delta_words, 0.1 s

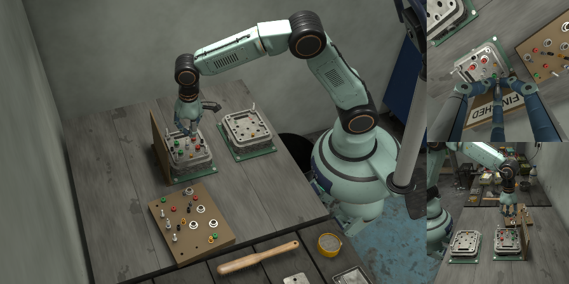R -71 1085 1073, 1 100 -1, -63 -1 -77, 8, tips 0 -13 146, 10 6 146, -11 6 146. Base. Camera 1287, 0 73 69, 100 -1 0

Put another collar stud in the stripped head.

R right 27 down 17 away 42 tipaway 1 ccw 8 close 8t500512494i484490490m515491491 B500500500
